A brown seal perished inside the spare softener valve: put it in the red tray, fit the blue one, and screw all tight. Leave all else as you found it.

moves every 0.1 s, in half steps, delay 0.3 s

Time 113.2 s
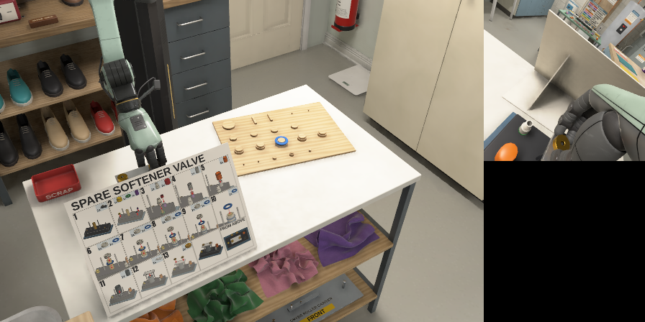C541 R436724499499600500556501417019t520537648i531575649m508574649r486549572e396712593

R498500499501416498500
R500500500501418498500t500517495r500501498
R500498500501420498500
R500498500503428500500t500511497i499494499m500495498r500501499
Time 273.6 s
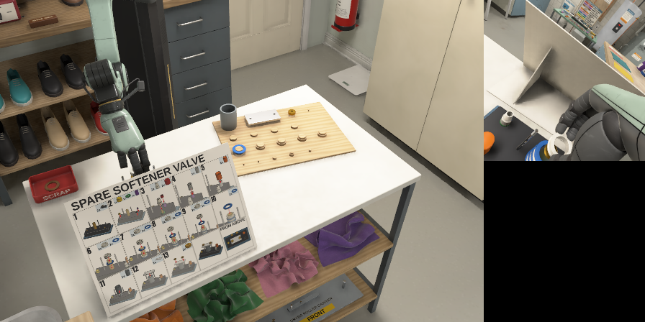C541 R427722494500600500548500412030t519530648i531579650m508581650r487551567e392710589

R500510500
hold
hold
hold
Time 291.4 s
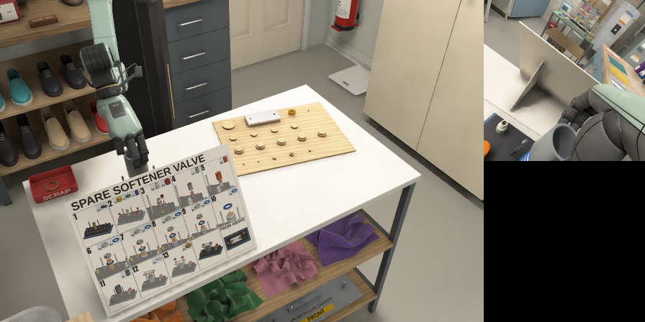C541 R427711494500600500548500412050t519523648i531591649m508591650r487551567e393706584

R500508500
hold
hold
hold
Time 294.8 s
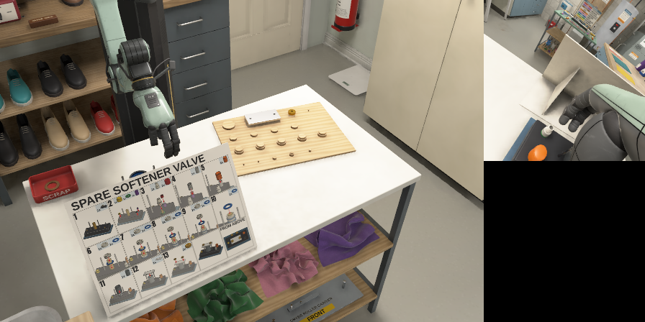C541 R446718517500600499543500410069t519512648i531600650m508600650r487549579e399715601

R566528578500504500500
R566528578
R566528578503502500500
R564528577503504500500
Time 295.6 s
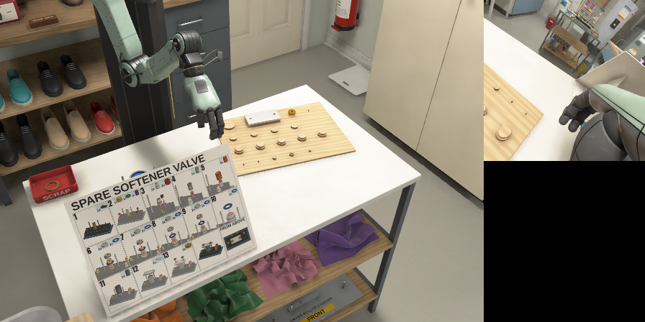C541 R476730552500600500538500407069t519512648i531600650m508600650r487549579e405722623

R566526578501504498500
R566526578
R566528578501502498500
R566528578501504498500
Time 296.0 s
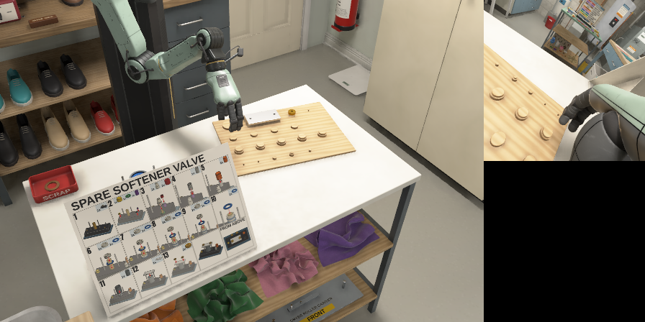C541 R490736570500600500534500406069t519512648i531600650m508600650r487549579e408722630

R562526576502504501500
R561524572502504501500
R552522562
R538514546501502498500
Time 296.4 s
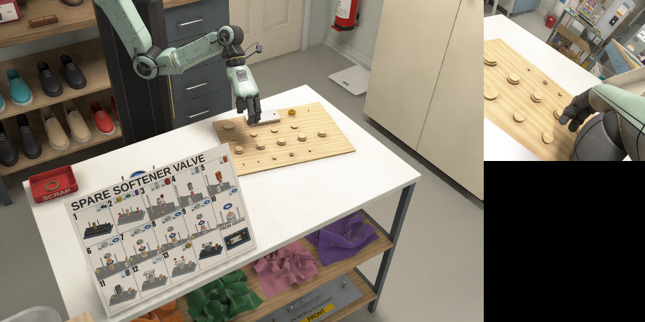C541 R505743587500600500532500405069t519512648i531600650m508600650r487549579e414721635

R520508526
R505502509
R502500501
hold
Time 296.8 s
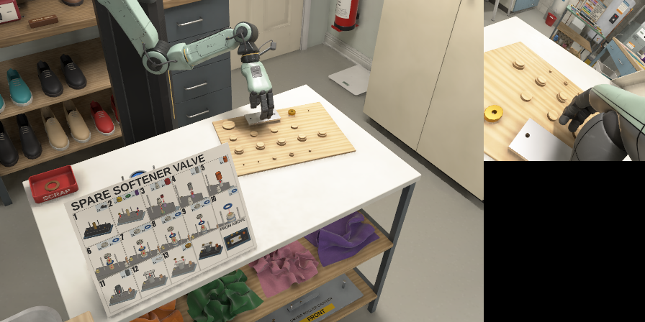C541 R515747600499600500529500404069t519512648i531600650m508600650r487549579e422718639

hold
R500516500
R498532499
R498536499
R500530500t500503500i499498500m500498500
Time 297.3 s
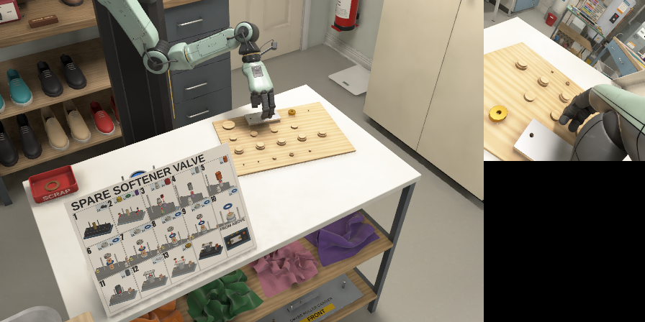C541 R516747600500600500529500404069t519512648i531600650m508600650r487549579e422718639

R500518500t500506500i499494500m500495500
Rt500509500i500491500m500492500
R500500500t500511500i500489500m500490500
R500500500t501503500i500499500m500499500
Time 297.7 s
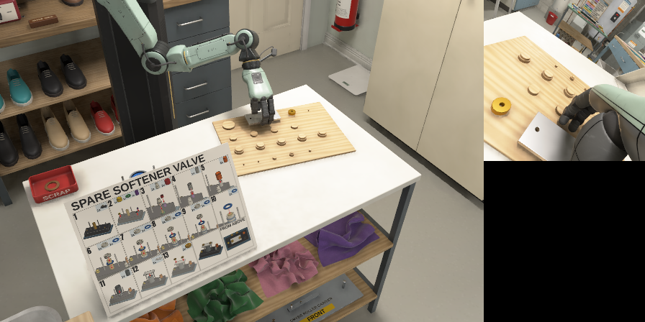C541 R516754600500600500529501404068t519512648i531600650m508600650r487549579e421719640

Rt501511499i499496500m500496499r500500498
Rt502521497i499492499m500492498r500500496
R500498500t502525495i499489498m500489497
R500484500t502526495i499486498m500487497r500500496
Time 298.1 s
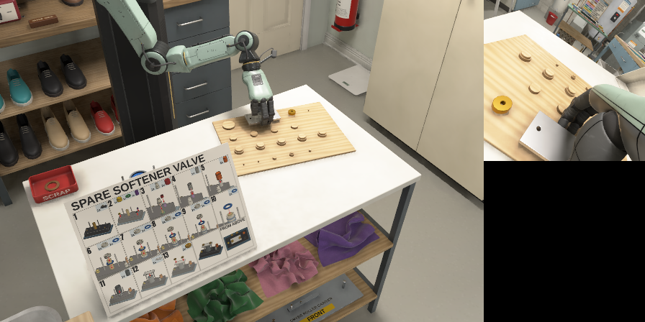C541 R516755600500600500529500404055t519518649i531593650m508593650r487549579e420719640

R497468498i499485498m500486497r500500497
R482454478r500500497
R464446456500498500500r500501497
R448452438500496500500
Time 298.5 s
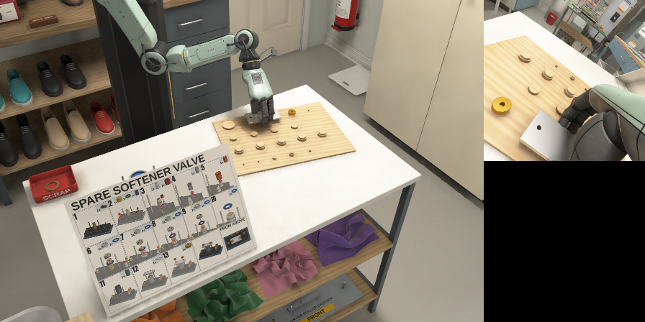C541 R516753600500600500530500404052t519521648i531593650m508593650r487549575e420719640

R436462426500496500500r500501497
R433470421500496500500
R436472420500496500500r500501497
R434472422499496502500
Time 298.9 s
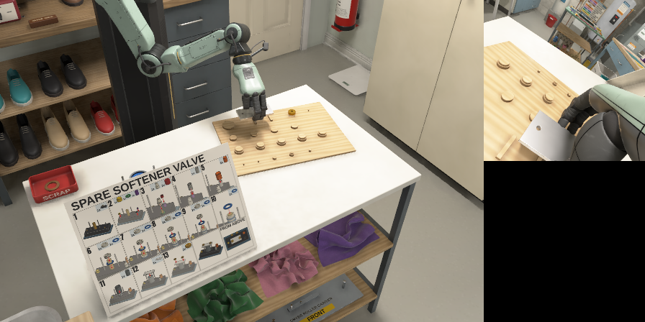C541 R507742589500600500531500405052t519521649i531592650m509592650r487550571e418720637

R434472422499496502500
R434474422499496502500r499501499
R434472422499496502500
R434472422500496500500
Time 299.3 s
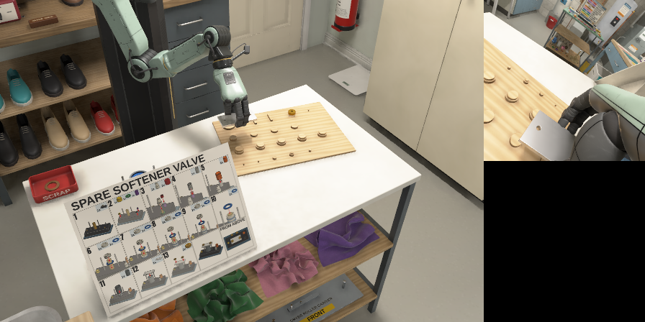C541 R492736571500600500535500406052t519521649i531592650m509592650r487551568e411722631

R433472421
R433472421497498500500
R434470422497496500500
R434470422499496502500
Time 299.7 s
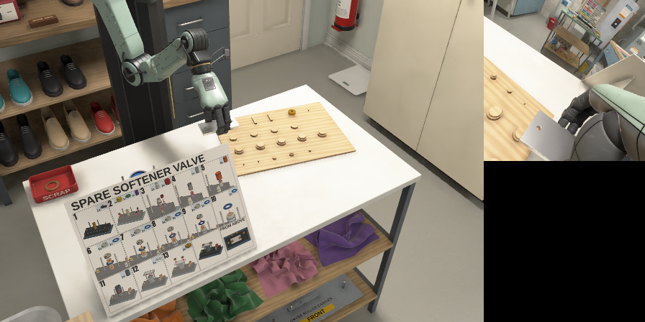C541 R477730554500600501538501408052t519521649i531592650m509592650r486551567e406722625

R434472422499496502500
R434474422500496500500
R436472420500496500500
R434474419
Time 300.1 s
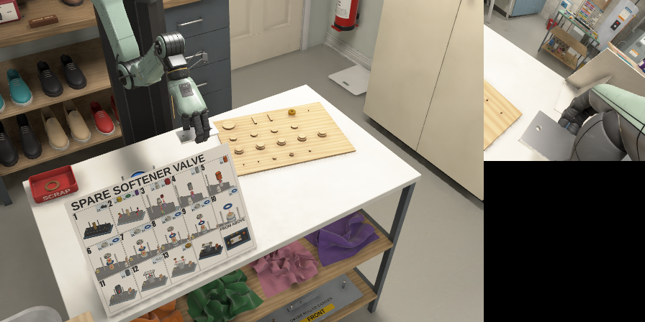C541 R462724536500600500541500409052t519521649i531592650m509592650r486551567e404720616

R433480421499496502500
R433490421
R433496421498496499500
R434500422498496499500
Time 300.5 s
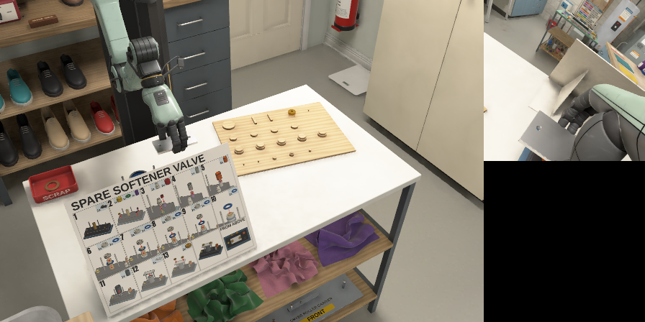C541 R447719518500600501544501410052t519521649i531592650m509592650r486551567e401717604

R439502428
R454502445497498500500
R469500465
R485500483
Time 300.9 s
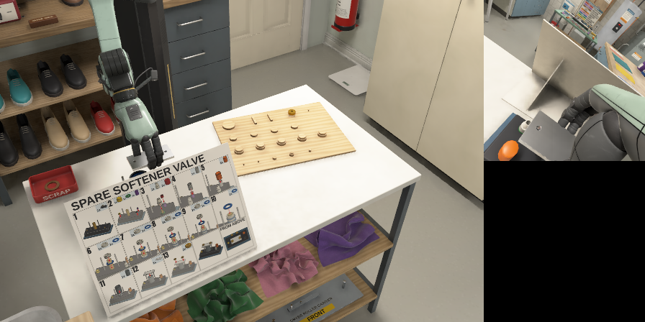C541 R433718501500600501547500412052t519521649i531592650m509592650r486551567e395712593

hold
R500498500
R500498500500500500500
R500500500
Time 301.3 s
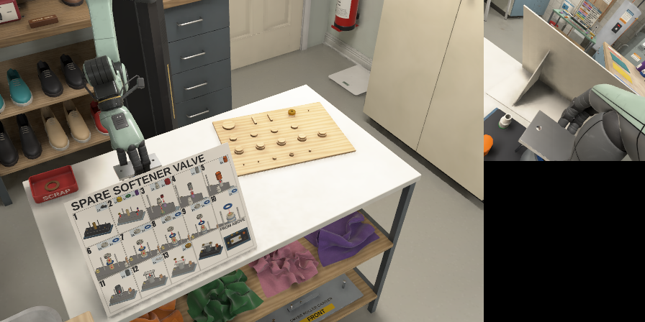C541 R427719494500600500548500412052t519521649i531592650m509592650r486551567e392709588

R500510500500498500500
R499518502
R499518502500498500500
R500514500
R500508500
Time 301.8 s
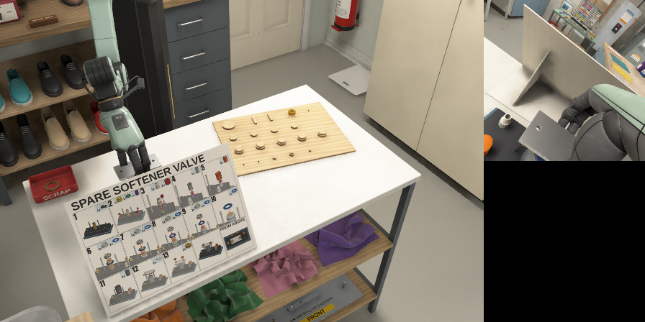C541 R427720494500600500548500412052t519521649i531592650m509592650r486551567e392709588

hold
hold
hold
R500514500
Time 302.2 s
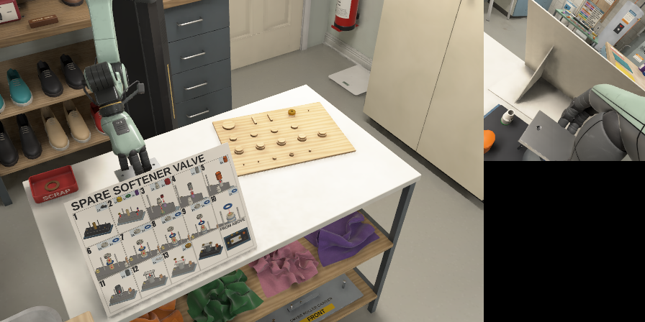C541 R427723494500600500549500413052t519521649i531592650m509592650r486551567e392710589

R500530500t501520497i499490499m499490498
R500524500t500507499i500497499m500497499
Rt500499500i500501500m500501500
R500510500
Ri500501500m500501500
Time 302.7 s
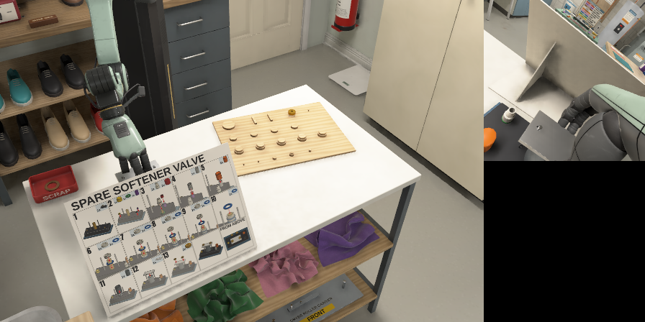C541 R427726494500600500549500413052t519521649i531592650m509592650r486551567e391711591

Rt500499500i500501500m500501500
R499498502t500498500i500503500m500503500
Rt500494500i500506500m500506500r500499503
Rt500494500m500506500r500499506
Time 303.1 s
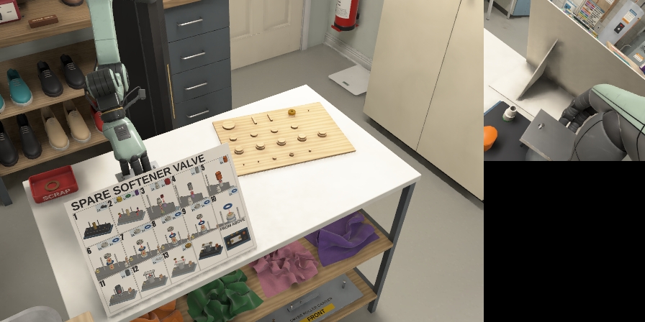C541 R427728494500600500549500413056t519518649i531593650m509593650r486551567e391712591

Rt500496500m500504500r500499507
Rr501499507
Rr501499506
Rr501498505
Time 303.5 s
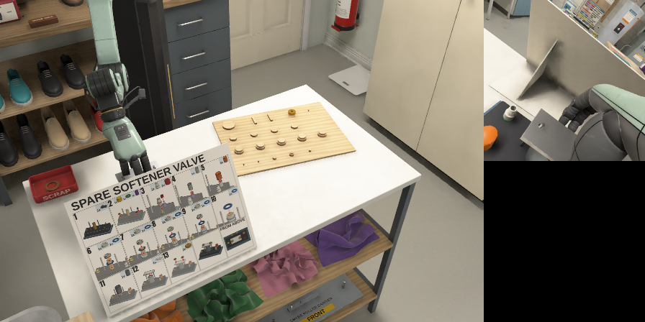C541 R427727494500600500549500413066t519514649i531599650m509599650r486551570e391712591

Rr500499503
hold
hold
hold
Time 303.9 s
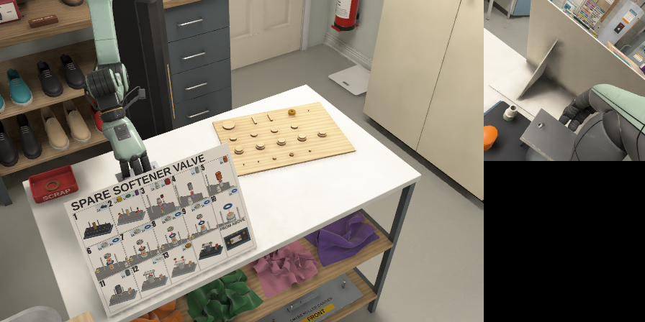C541 R427727494500600500549500413069t519512649i531600650m509600650r487549578e391712591

hold
R500496500t500502500i500498500m500498500
R500494500t500503500
R500494500t501511499i499495500m499495499r500500498
Rt500502500i500498500m500497500r500500501
Rt500504500i500495500m500495500r500500501
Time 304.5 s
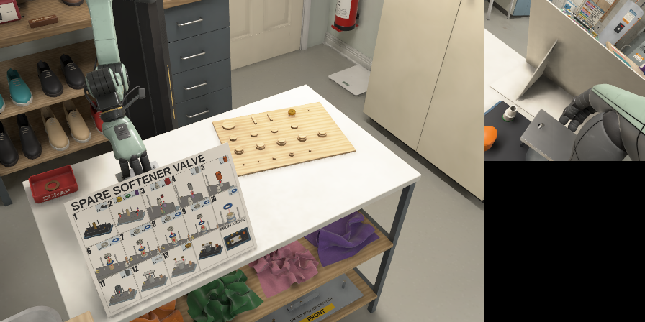C541 R427727494500600500549500413067t519513649i531599650m509599650r487548580e391712591

Rt500498500i500495500m500496500r500500501
Rt500499500i500495500m500495500
Ri500500499m500495500
Ri500501500m500495500
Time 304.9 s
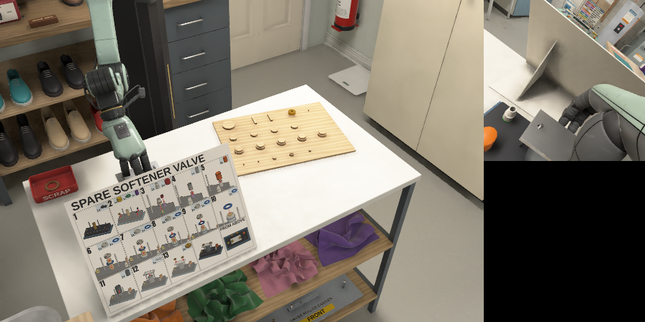C541 R427726494500600500549500413058t520518649i531595650m508595650r487548580e391711591

Rt500509499i500495499m500497499r500500499
Rt501519498i499490499m500493498r500500496
Rt502527495i499486498m499489496
R500502500m499488497r500500496
R500506500t502526495i499486498m499487497r500500497
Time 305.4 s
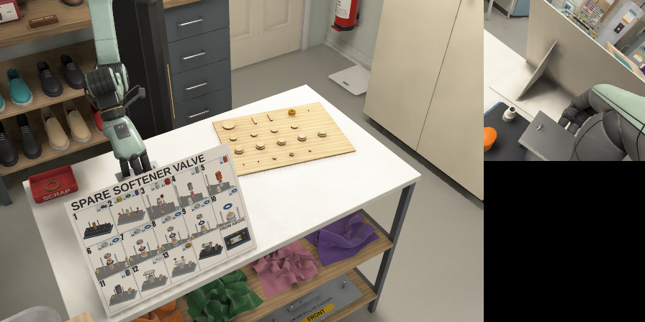C541 R427726494500600500549500413056t520517648i531593650m508591650r487548580e391711591

R500508500r500500497
Rr500500497
R500510500r500501497
hold
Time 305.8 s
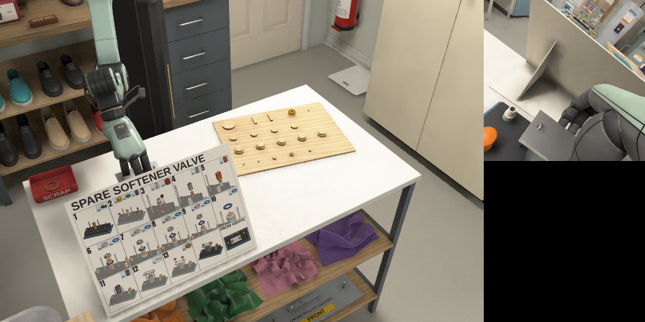C541 R427726494500600500549500413052t520520648i531591650m508591649r487549575e391711591

Rr500501497
hold
Rr500501497
R500502500
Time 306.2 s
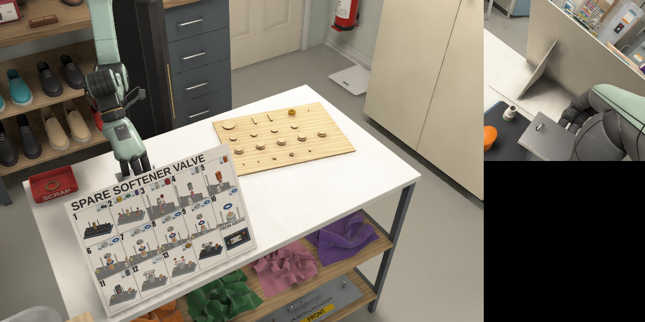C541 R427727494500600500549500413052t520519648i531591650m508590649r487549571e391712591

R498502499
Rr500501499
hold
R497504500
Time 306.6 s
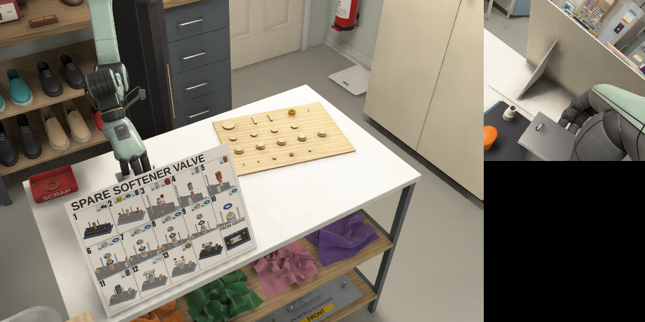C541 R427727494500600500549500413052t520519648i531591650m508590649r487551568e391712591

R497506500
hold
hold
R498502499
R498498499
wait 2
R501500498
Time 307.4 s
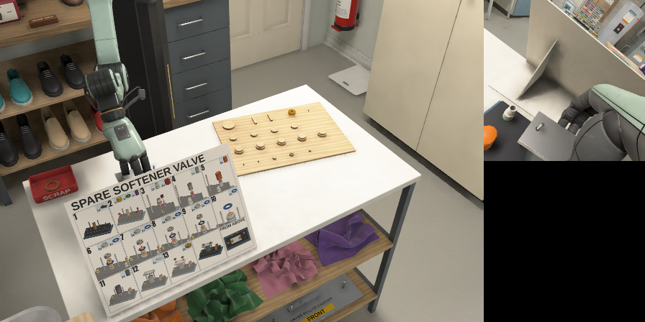C541 R427727494500600500549500413052t520519648i531591650m508590649r487551567e391712591

R501502498
R500504500
hold
R500502500
